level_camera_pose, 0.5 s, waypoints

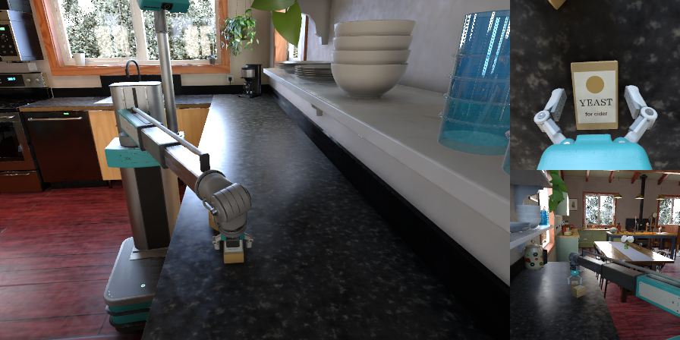R -62 485 656, -4 90 43, 100 0 9, 70. Camera 1418, 0 38 93, 100 1 0
R485621414496590543600500509070

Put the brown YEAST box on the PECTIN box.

R485622414
